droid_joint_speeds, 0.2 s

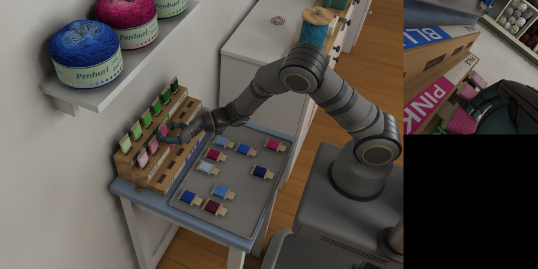R joints -12 43 -19 113 -44 -71 -57, 602 77 104, 98 2 -18, -2 100 1, 30, tips 12 18 104, 18 60 105, 4 61 105. Torso joints 541. Base. Camera 184 726 922, 28 -61 -74, -91 -42 0

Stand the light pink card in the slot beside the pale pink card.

[0.01, 0.09, 0.02, -0.03, 0.03, -0.04, -0.04, 0.81, 0.000, -0.007, 0.002, 0.001, 0.004, 0.005, 0.000, 0.000, 0.000, 0.000, 0.000, 0.000, 0.00]
